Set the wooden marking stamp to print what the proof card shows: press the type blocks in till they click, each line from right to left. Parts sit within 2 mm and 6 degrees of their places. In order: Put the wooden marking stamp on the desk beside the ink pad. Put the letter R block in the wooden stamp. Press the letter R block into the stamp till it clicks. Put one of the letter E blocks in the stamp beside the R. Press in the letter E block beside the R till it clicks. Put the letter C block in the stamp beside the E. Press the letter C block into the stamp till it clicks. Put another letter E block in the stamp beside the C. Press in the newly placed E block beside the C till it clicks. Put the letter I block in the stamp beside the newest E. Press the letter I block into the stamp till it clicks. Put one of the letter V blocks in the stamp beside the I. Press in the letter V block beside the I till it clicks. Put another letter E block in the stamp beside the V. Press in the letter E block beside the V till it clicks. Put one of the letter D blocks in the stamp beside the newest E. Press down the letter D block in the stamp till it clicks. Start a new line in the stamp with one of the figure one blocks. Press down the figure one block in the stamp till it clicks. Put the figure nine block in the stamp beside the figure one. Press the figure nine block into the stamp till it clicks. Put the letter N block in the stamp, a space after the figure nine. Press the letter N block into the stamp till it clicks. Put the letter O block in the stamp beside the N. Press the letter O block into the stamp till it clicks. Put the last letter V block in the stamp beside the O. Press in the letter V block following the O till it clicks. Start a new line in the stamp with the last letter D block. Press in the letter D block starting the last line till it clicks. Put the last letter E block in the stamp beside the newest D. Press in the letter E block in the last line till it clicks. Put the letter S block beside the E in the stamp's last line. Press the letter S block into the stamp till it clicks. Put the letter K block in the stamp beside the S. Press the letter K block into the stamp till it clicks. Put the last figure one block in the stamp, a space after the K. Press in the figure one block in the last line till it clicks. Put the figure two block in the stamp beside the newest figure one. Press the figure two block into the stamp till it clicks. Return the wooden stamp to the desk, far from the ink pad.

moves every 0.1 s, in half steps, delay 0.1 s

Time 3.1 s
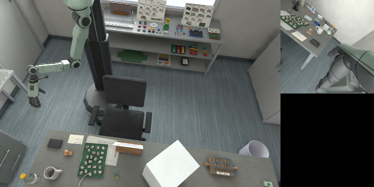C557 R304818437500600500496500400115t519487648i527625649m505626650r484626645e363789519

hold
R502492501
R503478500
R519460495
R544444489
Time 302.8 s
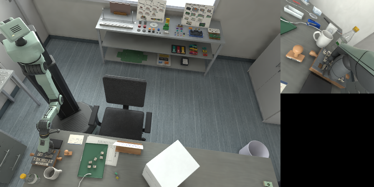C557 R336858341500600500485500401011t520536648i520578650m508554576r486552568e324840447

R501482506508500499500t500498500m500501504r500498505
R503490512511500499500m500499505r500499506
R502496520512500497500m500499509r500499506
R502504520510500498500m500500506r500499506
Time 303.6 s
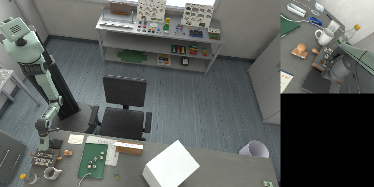C557 R336857346501600510485510402014t519533649i521578650m508554587r487549579e325840445

R499518504504500501500
Ri499502500m500499502
hold
R499518504506500499500
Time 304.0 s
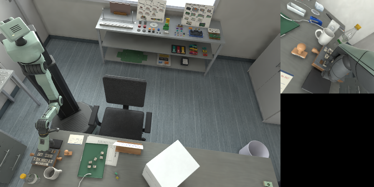C557 R336857346501600510485510402013t519533648i521578650m508553589r487548579e325840445

Ri499503501
hold
R499516504504500501500
R500506503502500501500
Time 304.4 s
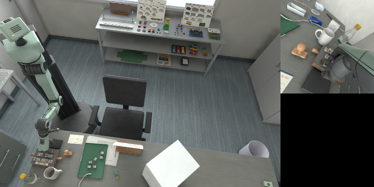C557 R336857346502600509485510402013t519533648i521578649m508552589r487548579e325840445

R500496503500500500500i499504502
R501484498500498500500
R505472491502494501500
R518468474502480504500i500498499
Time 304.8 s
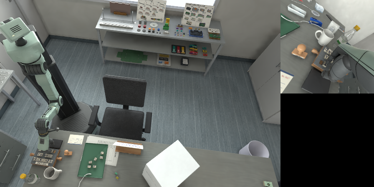C557 R337854346501600509487509401015t519533648i520582651m508552589r487548579e325840443

R533472455499462507500
R546482442498446509500
R554488436497436510500i500499500
R557492438494432511500
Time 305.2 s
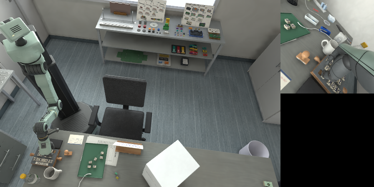C557 R346850334491599507524509403014t519533648i520580650m508552589r487548579e328837429

R559496445492432509500
R562500452491432508500
R562500458491430505500
R562502465489432504500
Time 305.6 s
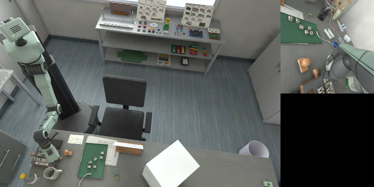C557 R359849322483598494568508428014t519533648i520579650m508552589r487548579e330832417

R562502470488432503500
R562504478489432501500
R562504483489432501500
R564506490487430500500
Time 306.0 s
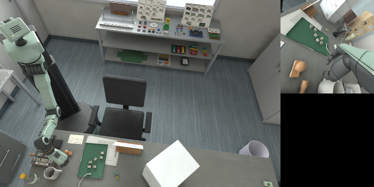C557 R372850316487597478595506470014t519533648i520579650m508552589r487548579e333828409

R565506496488430498500
R564506500490432497500
R566506504489432494500
R567508513489432494500
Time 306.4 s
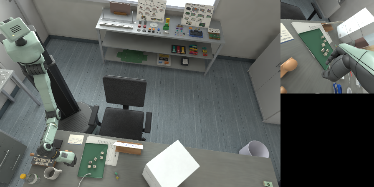C557 R386851315501595468599504516014t519533648i520579650m508552589r487548579e336824403

R566510517491432492500
R568510521493432492500
R568510524493434492500
R569512529495434491500
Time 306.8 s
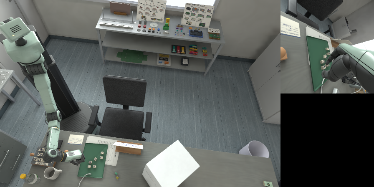C557 R404853320526591469574502567014t519533648i520579650m508552589r487548579e344816394

R566514535495436491500
R558514534496446492500
R547514528498458493500
R532514518499472494500
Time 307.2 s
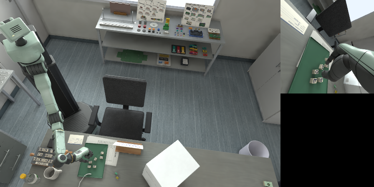C557 R417856328542588480541501591014t519533648i520579650m508552589r487548579e352808388

R517512511500484497500
R506506505501492498500
R502502501500498500500
hold
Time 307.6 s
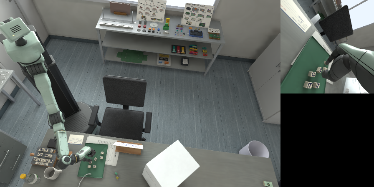C557 R420858329545588484533500594014t519533648i520579650m508552589r487548579e354805387

hold
hold
R510506498
R518516494
R521532493501500498500
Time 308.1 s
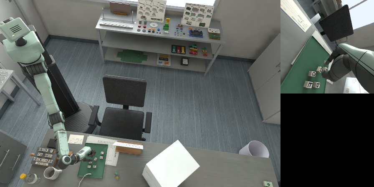C557 R421859329545588483533501594014t519533648i520579650m508552589r487548579e355804386

R517544495
R510536498
R503524500
R500510500
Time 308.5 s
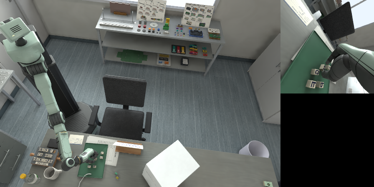C557 R424867328545588484533500594014t519533648i520579650m508552589r487548579e357800383

hold
hold
hold
Rt500503500i500495500
R500500500t500504500i501494500
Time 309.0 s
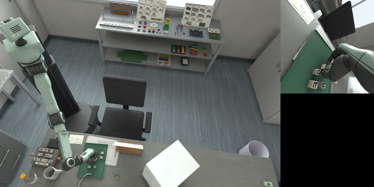C557 R424868328545588484533500594014t519533648i520579650m508552589r487548579e357800383

Ri501494500
Rt500504500i501494500
Rt501502500i501496499
Rt501507498i501492497m500500497r500500498
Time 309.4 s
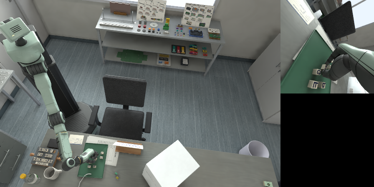C557 R424868328545588484533500594008t519536649i521574651m508552589r487548579e357800383

Rt502512496i502488495m500499496r500500496
Rt501513496
Rt501513497i502488497m500500496r500500496
Rm500500496r500500497
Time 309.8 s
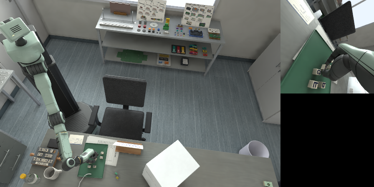C557 R424868328545588484533500594006t519536648i522572650m508552586r487548576e357800383

R500492500m500500496r500500497
R500480500m500500496r500501497
R494466501500504500500
R488454503500512500500m500500496r500501497
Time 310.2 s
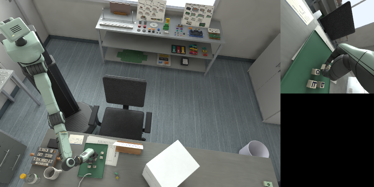C557 R424865328545588484534500594007t519536649i522572650m508552580r487549571e356802385

R486448504500516500500
R482450506500520500500t502513497m500501497r500501497
R474458507500528500500
R468464508501532498500
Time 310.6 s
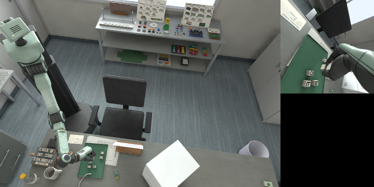C557 R420854328542588477547501589007t519537649i522572650m509553577r487550568e351812392

R468464508501534498500m500501499r500502499
R463466508502540501500
R457470509502546501500
R453470511501552498500
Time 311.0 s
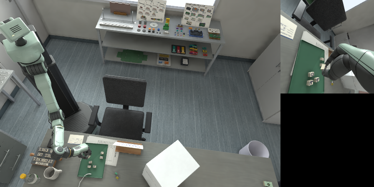C557 R412846330534588467570500572007t520537649i522573650m509554576r487552567e344821401

R447472511500558500500
R442476512500564500500
R439480512500568500500
R436484513500572500500
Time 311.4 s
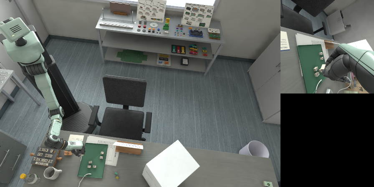C557 R401841331519588457592500539007t520537649i522573650m509554576r487552567e339829411

R437488511499572502500
R437492511499572502500
R437496508499572502500
R435500507499572502500
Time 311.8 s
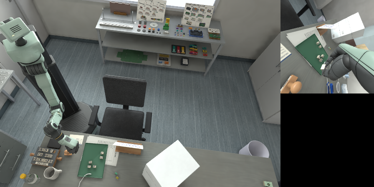C557 R384838334491588454598500479007t520537649i522573650m509554576r487552567e334836429

R435504507499572502500
R435506507500572503500
R437510506500572503500
R435516504500572503500
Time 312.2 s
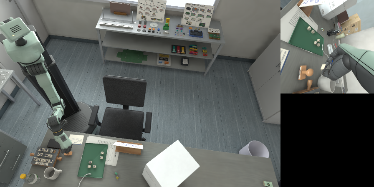C557 R368838336468588465573499431007t520537649i522573651m509554576r487552567e333838436

R435522504500572503500
R435526504500572503500
R432534505500570503500
R433540503500568503500
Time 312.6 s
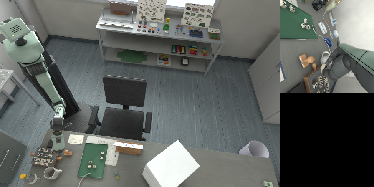C557 R355842338456588484533500406007t520537649i522573651m509554576r487552567e334838437

R445548502502560504500
R458552502502546504500
R473546502500528503500
R487532500502512501500
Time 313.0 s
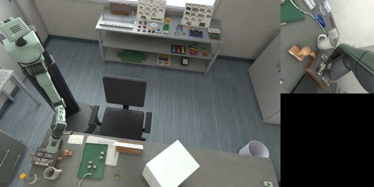C557 R342853340453588506487500401007t520537649i522573651m509554576r487552567e334838436

R497516500502504501500
R500506500
hold
hold
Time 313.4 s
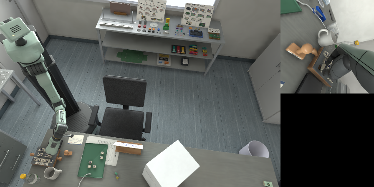C557 R341856340453588508483500401007t520537649i522573651m509554576r487552567e334838436

hold
R504504498
R505510497500498500500t503513496
R503514497
R500518500
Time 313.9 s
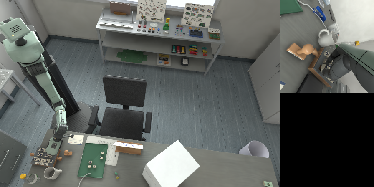C557 R341858339453588508484500401007t520537649i522573651m509554576r487552567e334838436

R500514500
R500508500
hold
hold
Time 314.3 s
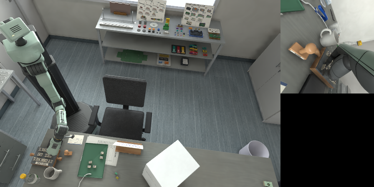C557 R341860339453588508484501401007t521537648i522573651m509554576r487552567e333838437

hold
R502502501t501506498i501494498
Rt499500500i500499500
R500500503t500499500i500501500
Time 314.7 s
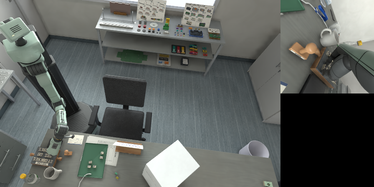C557 R341860339453588508484500401008t520536648i522573651m509554576r487552567e333838437

R500500503
R500498503t501499500i500501500
R500496503i500501500
R500490503t500496500i499504500
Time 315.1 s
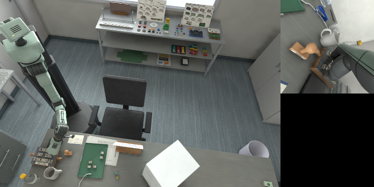C557 R342860340453588508484500401010t521535648i521575651m509554576r487552567e333838437

R499482502500500497500t500497500
R496478502501502480500t500499500
R493478505500502462500t500501500i500502499m500500502r500498505
R490486512500502449500t499501500m500499509r500496508
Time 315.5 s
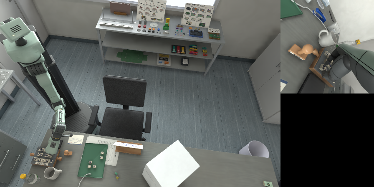C557 R342856341466594508484503401015t521533649i521579651m509554576r487552568e332839437

R488494521502504443500m500499507r500497509
R490498522503504448500m500499505r500499507
R495504516501502470500i500499500m499500503r500500505
R498510512500500487500
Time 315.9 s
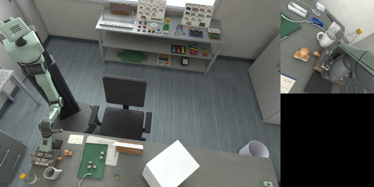C557 R341856345499600510484509402014t520533649i521580650m509552583r487549577e327840441

R501514506503500497500m500500503
R500514503m500500503
R499516502504500501500i499501500
R500516503m500500503
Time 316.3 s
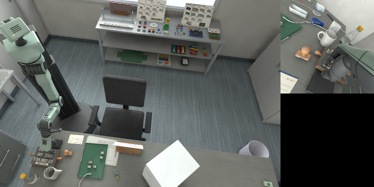C557 R341857345502599510484510402013t520533649i521578649m508552587r487549579e326840443

Ri499501501
R499516504
Ri499502501
hold
R499512504i499503501
R500502503502500501500
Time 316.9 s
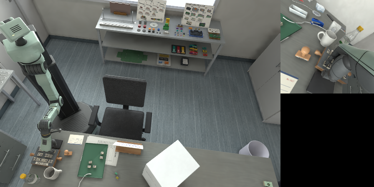C557 R341857345502599510484510402013t520533649i520578650m508552589r487549579e326840443

R502496501
R500496500499500502500
hold
Ri500499499
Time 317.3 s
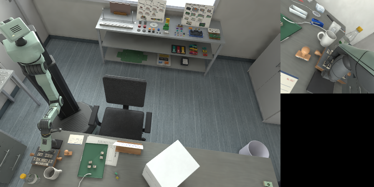C557 R341857346502600509484509402014t520533649i520581651m508552589r487549579e326840444

hold
R500496500
R500486500
R495476493
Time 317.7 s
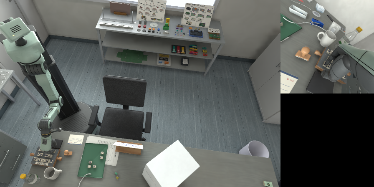C557 R341855346502600509484509402014t520533649i520579650m508552589r487549579e326840443

R484468482497500500500
R467472468494498501500
R449484452492496501500
R444498445490496502500
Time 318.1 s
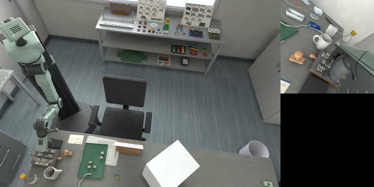C557 R334850339501600505486505401014t520533649i520579650m508552589r487549579e325839437

R452508451490498502500
R466516465492498501500
R481520482
R494516495
